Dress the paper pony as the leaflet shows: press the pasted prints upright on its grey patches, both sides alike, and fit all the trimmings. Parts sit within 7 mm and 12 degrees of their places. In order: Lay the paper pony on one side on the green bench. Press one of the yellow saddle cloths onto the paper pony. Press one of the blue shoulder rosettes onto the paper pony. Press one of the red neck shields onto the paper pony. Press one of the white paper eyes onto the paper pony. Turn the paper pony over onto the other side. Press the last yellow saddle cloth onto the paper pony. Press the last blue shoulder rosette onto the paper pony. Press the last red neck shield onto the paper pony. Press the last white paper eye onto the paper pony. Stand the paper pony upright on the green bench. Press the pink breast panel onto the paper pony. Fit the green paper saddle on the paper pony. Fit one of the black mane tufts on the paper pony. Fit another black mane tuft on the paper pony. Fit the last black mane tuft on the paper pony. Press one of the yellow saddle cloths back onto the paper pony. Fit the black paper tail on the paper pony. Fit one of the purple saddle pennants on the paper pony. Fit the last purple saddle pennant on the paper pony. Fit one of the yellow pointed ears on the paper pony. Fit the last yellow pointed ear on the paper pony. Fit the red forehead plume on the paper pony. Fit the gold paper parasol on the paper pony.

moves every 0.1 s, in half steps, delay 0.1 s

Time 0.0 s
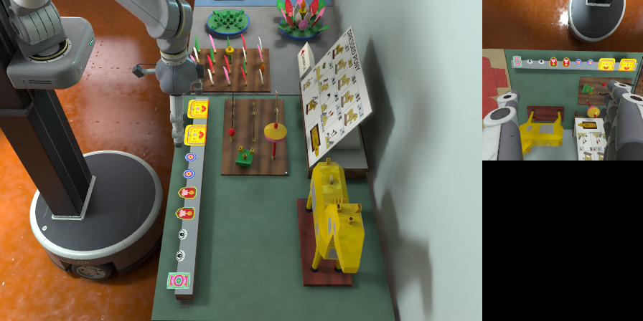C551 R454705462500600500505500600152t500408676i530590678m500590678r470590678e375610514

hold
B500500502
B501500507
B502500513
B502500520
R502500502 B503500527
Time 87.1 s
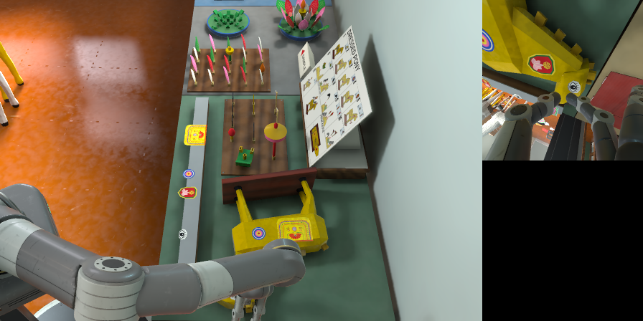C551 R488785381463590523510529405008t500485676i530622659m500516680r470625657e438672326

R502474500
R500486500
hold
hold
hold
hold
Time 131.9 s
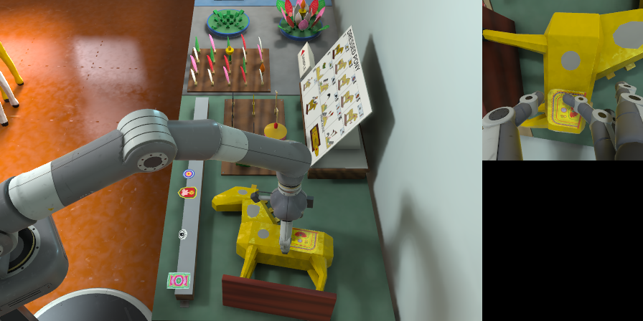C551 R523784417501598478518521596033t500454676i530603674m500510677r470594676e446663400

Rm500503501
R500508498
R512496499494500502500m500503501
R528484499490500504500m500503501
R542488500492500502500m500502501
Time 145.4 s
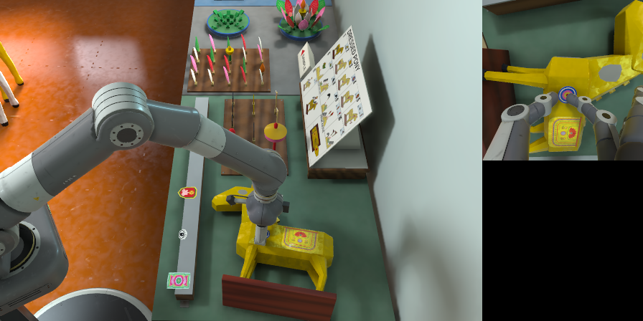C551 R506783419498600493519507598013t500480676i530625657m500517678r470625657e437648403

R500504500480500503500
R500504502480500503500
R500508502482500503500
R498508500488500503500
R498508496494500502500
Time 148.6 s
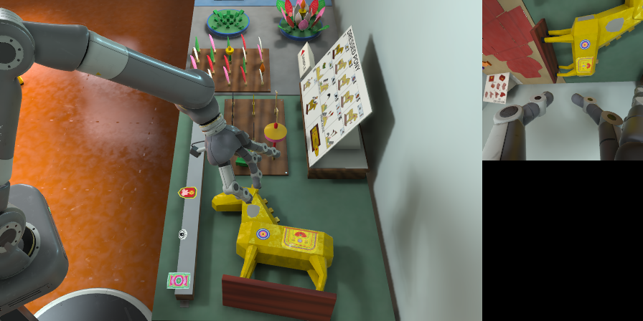C551 R497726419548579462541517589033t500471676i530625657m500527679r470625657e387615416

R469512567527502477500
R467524567529502479500
R465534566531502481500
R461542560531504485500
R459546556531506487500
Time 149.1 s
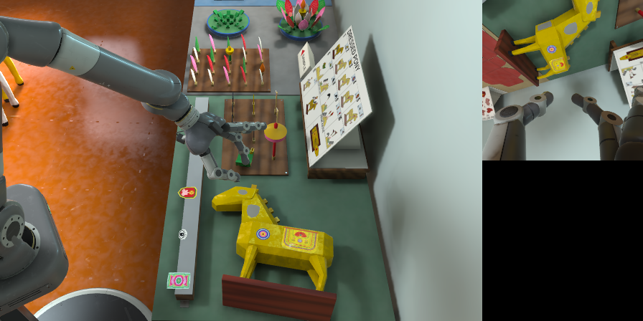C551 R488729437565574481543485589033t500471676i530625657m500527679r470625657e376614418

R460548550531506489500
R460550546530508491500
R462546536528508493500
R467542531524508495500
R467538527522508497500
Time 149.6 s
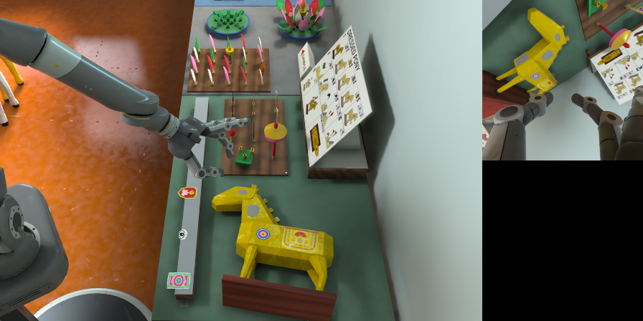C551 R478742451571571497546457578033t500471676i530625657m500527679r470625657e359625438

R465542526524508495500e413596574
R461548528526510495500e413604566
R453556530530512495500e413608554
R447562530532512495500e420602538
R445564526532514497500e429594525
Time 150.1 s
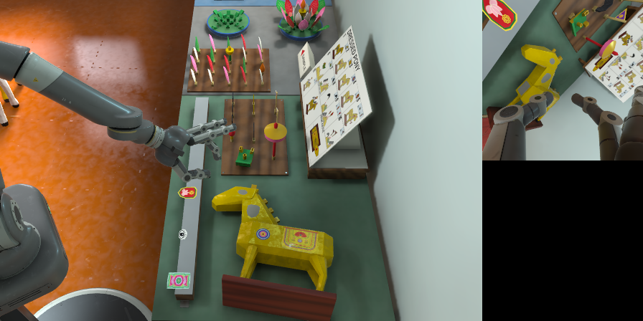C551 R467755459573568507551439560033t500471676i530625657m500527679r470625657e336650456

R443566521532516497500e429588515
R441568519532516499500e432582505
R439566517532516501500e434576497
R439564513530516501500
R440564509530518501500
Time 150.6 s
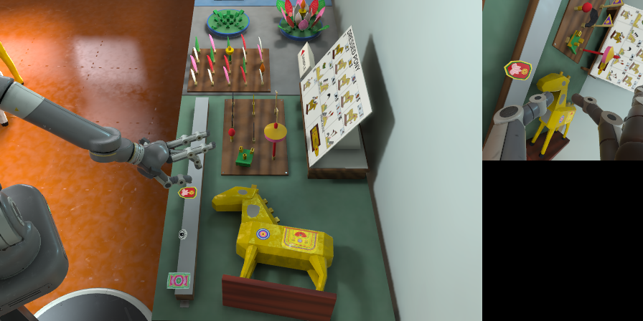C551 R451773465576563515557424530033t500471676i530625657m500527679r470625657e316674459

R442562507528518503500
R448554506524516503500
R456542502520512503500
R466532500514508503500
R480520501508506502500
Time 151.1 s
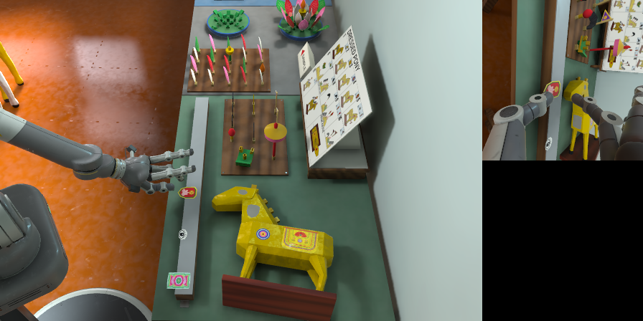C551 R436788467578560519561421500033t500471676i530625657m500527679r470625657e302689454

R492510502
hold
R500500500500500500500
hold
hold
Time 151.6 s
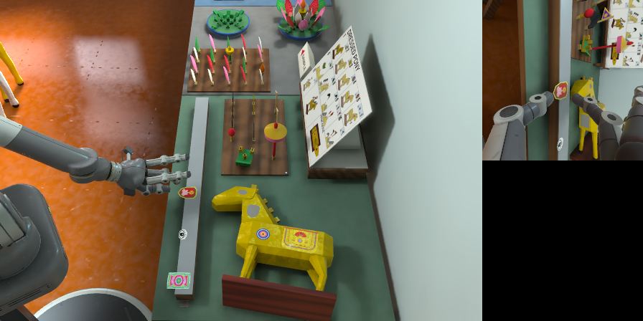C551 R433791467578560519562421496033t500471676i530625657m500527679r470625657e300691452

R502518498
R506538498
R510544500
R514536501
R518518499
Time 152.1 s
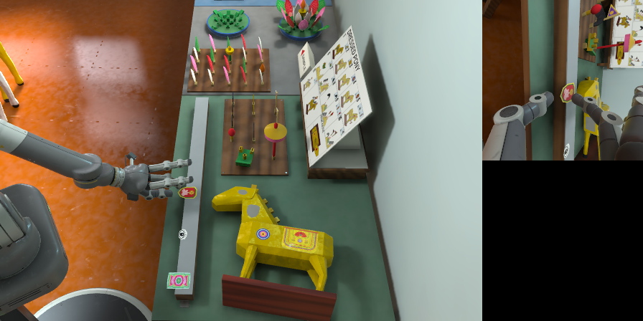C551 R435798467578560519561421496033t500471676i530625657m500527679r470625657e301698454

R522502497
R520494499
R514492499e512496509
R508494500e504498504
R502496500e500502500
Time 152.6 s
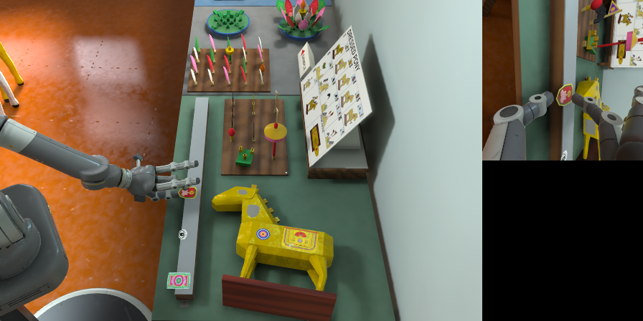C551 R439799467578560519562421496033t500471676i530625657m500527679r470625657e305700457

hold
hold
Rt500504500m500494499
Rt500505500
Rm500494499
Rt500505500m500495500
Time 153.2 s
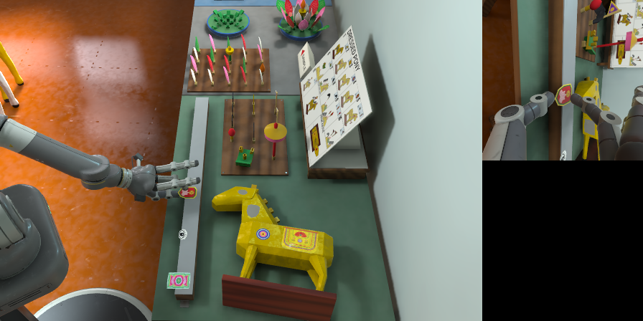C551 R440798467578560519562421496027t500473676i530625657m500523678r470625657e305700457

Rt500505500m500496500
Rt500505500m500496500
Rt500505500m500495500
Rt500505500
Rt500505500m500496500
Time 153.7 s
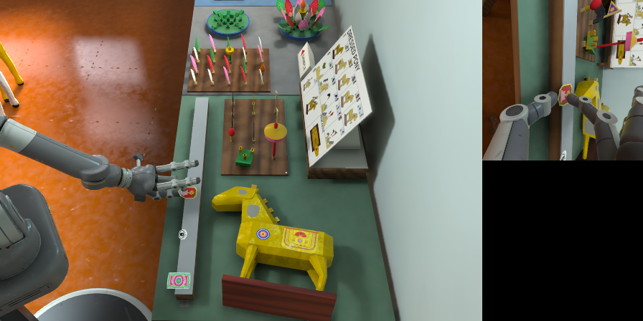C551 R440798467578560519562421496014t500480676i530625657m500517678r470625657e305700457

Rt500505500m500495500
Rt500505500m500495500
Rt500505500m500495500
Rt500505500m500495500
Rt500505500
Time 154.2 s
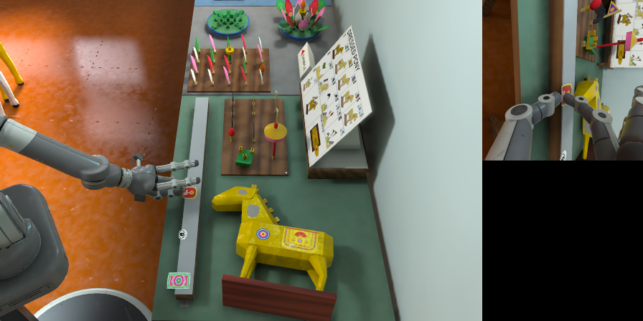C551 R440798467578560519562421496000t500486676i530625657m500510678r470625657e305700457

Rt500504498i500498502m500493497r500499501
Rt500509495i500494505m500485492r500495504
R502498500t500513493i500493506m500478488r500492507
R504484500i500493506m500480489r500492506
R506466500t500513494i500492506m500479490r500492506
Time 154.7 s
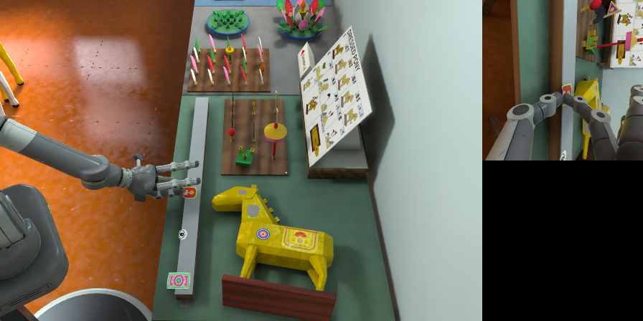C551 R440798467578560519562421496000t500489675i530620661m500508678r470620661e305700457

R508446498i500492506r500492506
R512432499498498500500i500492506r500492505
R522432495488496501500i500492505r500492505
R534442492478496503500i500495503r500492505
R541460490472492507500r500492505
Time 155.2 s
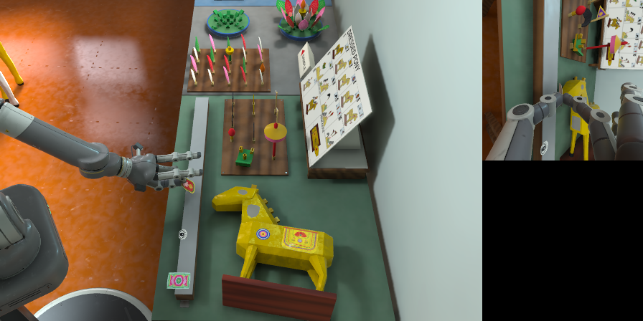C551 R443783467577561518562421500000t500489675i530609670m500507677r470607670e310683458

R545474486468488509500i500496502r500493504
R551480482469484511500
R553480478473482513500i500495503e598432508
R555480474477478515500i500496502r500498500
R555480474481476517500
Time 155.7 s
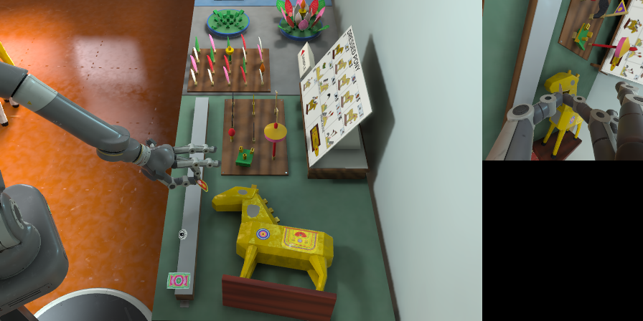C551 R456776462570571509566431529000t500489675i530602673m500507677r470599675e332663462

R557482473485474521500t500513494r500498501
R557482471489474522500i500498501r500497501
R557482471495472522500e626434452
R555484472497472522500e616452449
R553488472499472524500e613460445
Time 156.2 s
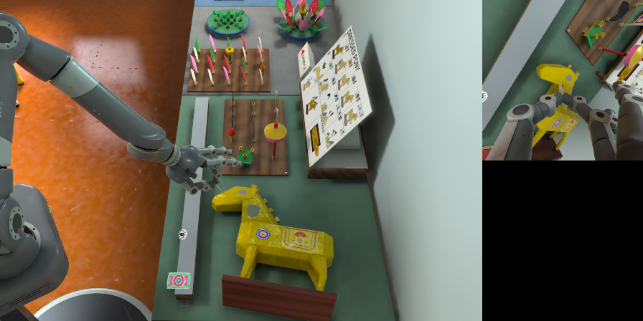C551 R471771455553583515566448555000t500489675i530598675m500507677r470595676e366642454

R551490472503472524500e607472447
R549492472505472522500e603484447
R547494476507470520500
R545496478511470521500
R543500478511470521500
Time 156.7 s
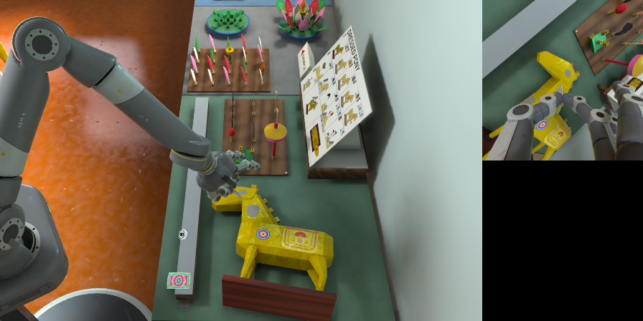C551 R484769449530591528557460571000t500489675i530598675m500507677r470594676e395636440

R541504480513470519500
R537508486515470517500
R535512488517472513500
R531516489520472511500
R526520495522470507500
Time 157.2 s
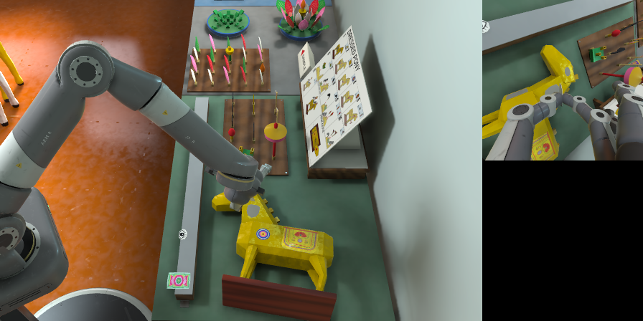C551 R495770444505590543542459581000t500489675i530598675m500507677r470594676e418644430

R522524501524472501500
R514526507522478497500
R508524508520482495500
R504518508516488493500
R502514506510492494500
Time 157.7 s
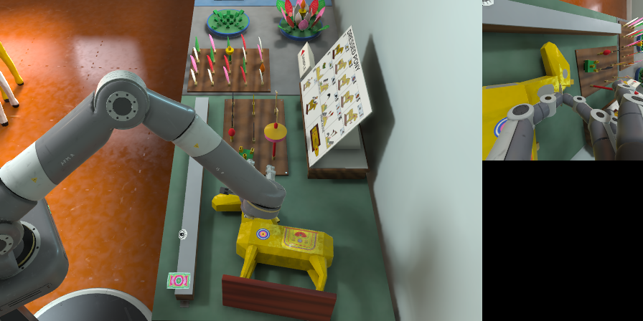C551 R500776445491580559523444579000t500489675i530598675m500507677r470594676e434654419

R500506504506496496500
hold
hold
R500500500
hold
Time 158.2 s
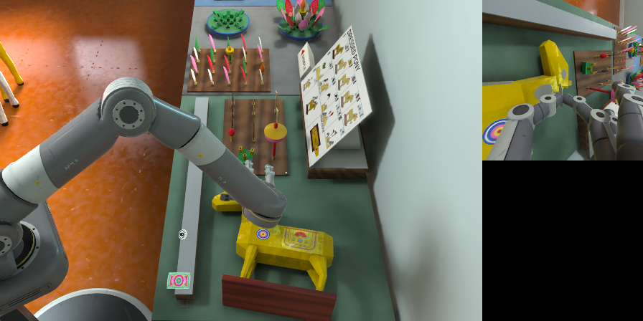C551 R500777445492577563518439577000t500489675i530598675m500507677r470594676e436656417

hold
R500518498t500511495i500499500m500484492
R502536494t500510496m500485493
R502536494498500502500t500509496i500498500m500487494
R500522494494500502500t500508497i500498501m500488495
R496514494486500501500
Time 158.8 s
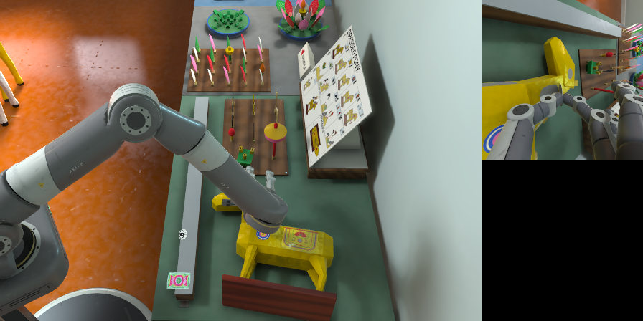C551 R500784444491578562519440578000t500489675i530596676m500507677r470594676e438660417

R496510494478500503500m500489495
R498510494472500507500t500507497
R498510494470500507500
R500510496468500507500m500490495
R500508500466500506500
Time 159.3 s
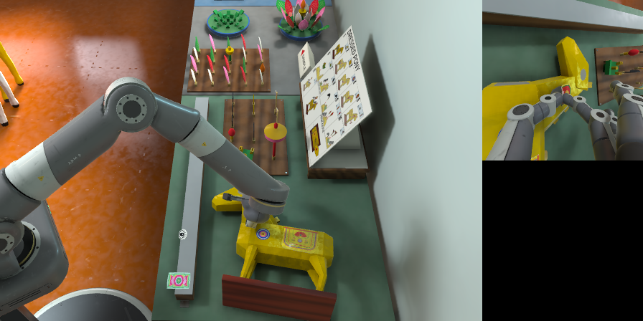C551 R500787442487589543521460589000t500489675i530595677m500508678r470594676e434662425

R502508506464500506500m500490496
R502510508464500506500
R502508510464500506500
R502508510464500506500
R502506510466500506500
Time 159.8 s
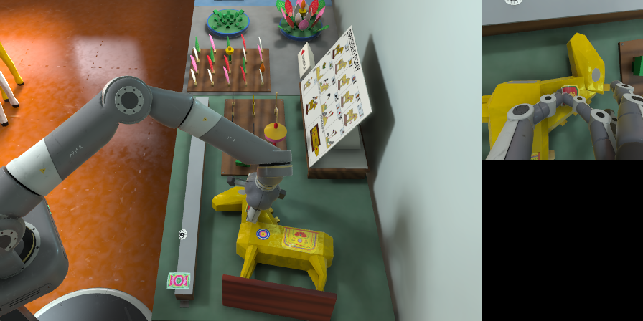C551 R500789443481598511523493597000t500489675i530595677m500508678r470594676e429670437

R502504510468500507500
R502502510472498505500
R502502508478498503500
R500508504486500503500
R500514500
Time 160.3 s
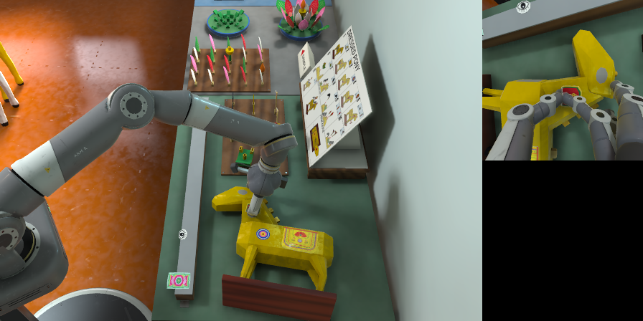C551 R500790445477596486522520596000t500489675i530595677m500508678r470594676e428681442

R500512500498500502500
hold
hold
R498510498
Rt500497499i500506497m500504501r500505498
Rr500506497
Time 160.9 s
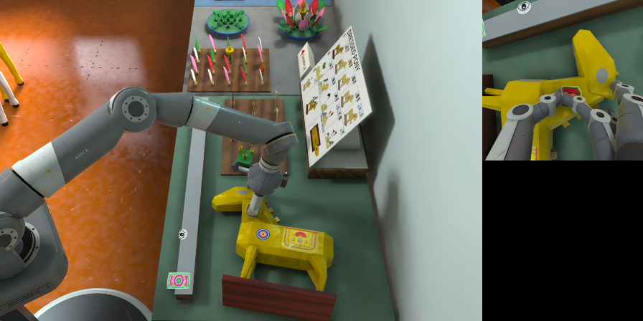C551 R500791445476596485522521595000t500488675i530595676m500507677r470594676e428683442

Rt500497499i500506497r500506497
Rt500497499i500506497m500505502r500506497
Rt500497499i500506497r500506497
Rt500497499i500506497r500506497
Rt500497499i500505497r500505497
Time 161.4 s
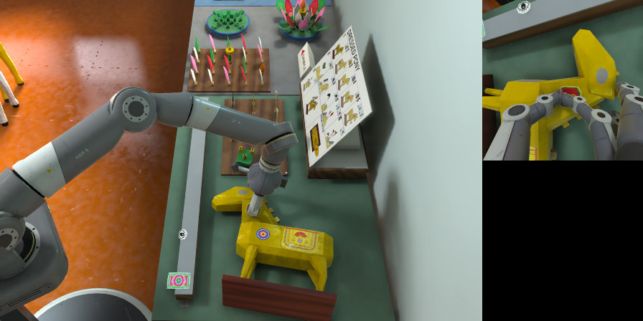C551 R500791445476596484522521595000t500484674i530604672m500507676r470603672e428684442

Rt500496499i500505497r500505497
hold
hold
hold
hold
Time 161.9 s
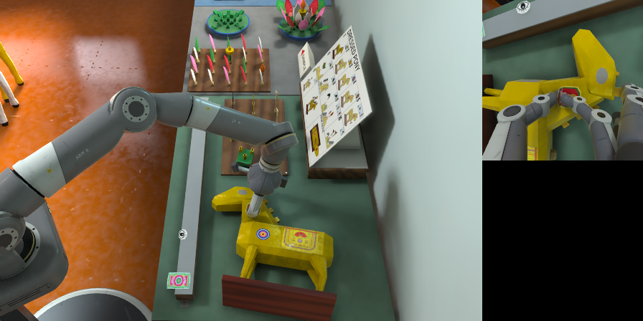C551 R500791445476596484522521595005t500478674i530611668m500506675r470609668e428684442

R500506496498500500500
R500506496494500502500t500491502i500505496m500505502r500505496
R500506496492500502500t500490503
R500506496492502502500i500505496m500505502r500505496
R498506496494502502500t500491502i500505496r500505496
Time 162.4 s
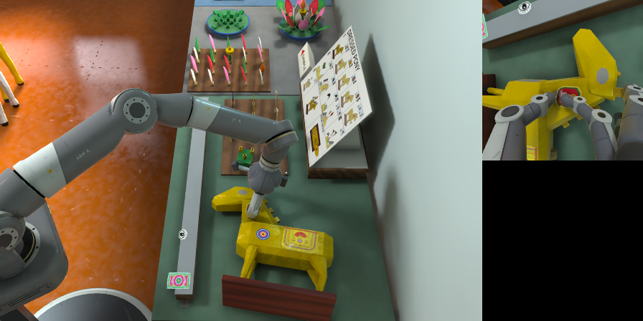C551 R500791445475595480522525594010t500473675i530614666m500507675r470613666e428685443

R498504496494500502500t500493501i500505496r500505496
R498504496494500502500t500495499i500505496r500504497
R500504498494500502500i500505496
R500506498496500502500t500497498i500505496m500505502r500502499
Rt500500499i500504496r500502499
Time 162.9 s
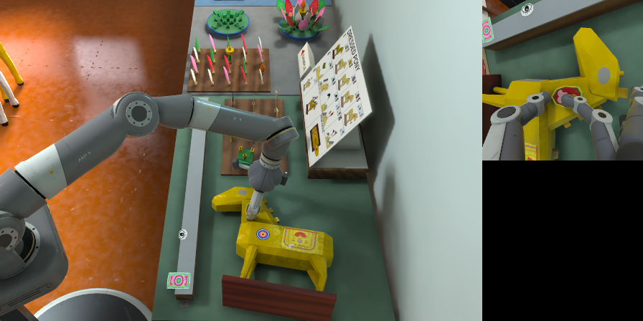C551 R500791445474593475522531593018t500466676i530621660m500507675r470619661e429689443

Rt500501500r500502499
Ri500502498m500505502r500503498
R500500500500500500500i500502498m500505502r500504497
Ri500502498r500504496
Ri500502498m500505502r500502498
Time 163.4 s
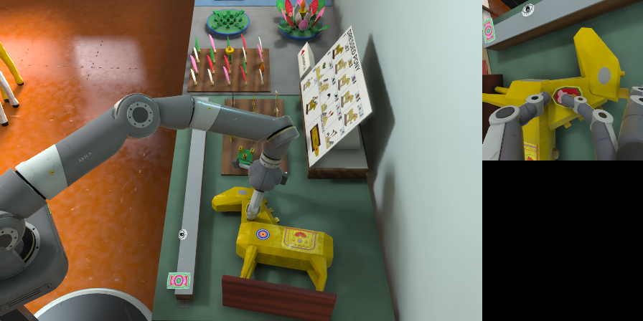C551 R500791445474593474521532592019t500466675i530622659m500508675r470624658e429689443

Ri500502498r500502498
Ri500502498r500502498
Rr500502498
R500504498i500502498r500502498
R500506496502500502500i500502498r500502498
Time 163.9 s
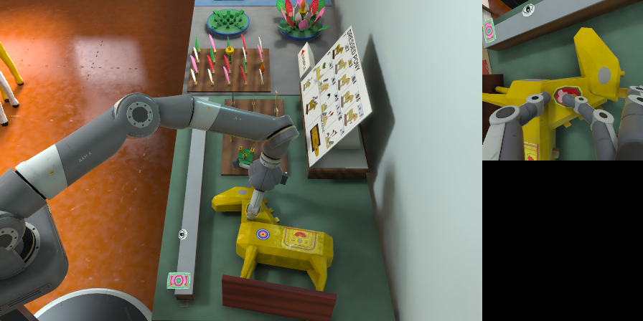C551 R500791445474593474521532592020t500466675i530619662m500509675r470623659e429689443

Ri500502498m500503502r500502498
Ri500502498
Ri500502498m500502501r500502498
Ri500502498r500502498
Ri500502498r500502498
Rr500502498
Ri500502498r500502498
Rr500502498
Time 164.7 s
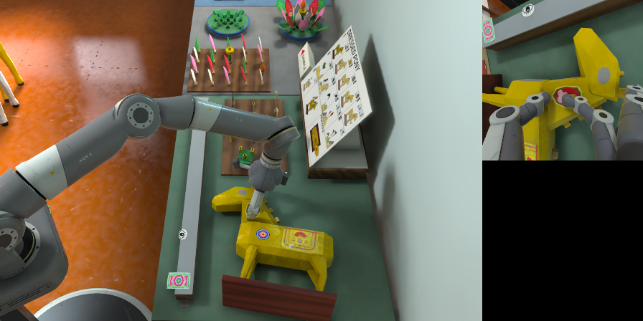C551 R500791445474593475521531593019t500466675i530617664m500508675r470620662e430689442

Rr500502498
Ri500502498r500502498
Ri500506495m500509503r500506495
R500486498t500509500i500508493
R502462500500502500500t500511500
R506450502502510494500t500511501
R512456497503520488500t500500501m500499500
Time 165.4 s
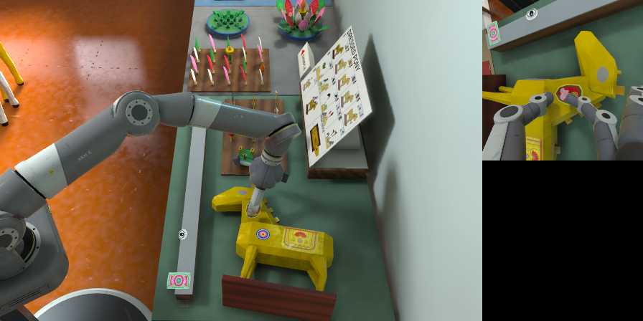C551 R501786445474593475523531592020t500473675i530621660m500516678r470623658e429687442

R510468494505526484500t500501499i500502498m500495498r500499500
R504478494505528480500t500505500i500503497m500500501r500501499
R492482500505526478500t500504499m500498499r500501499
R484482501507524476500t500506498i500500499m500495498r500501499
R478484503507524474500t500503500i500504496m500502500r500503497
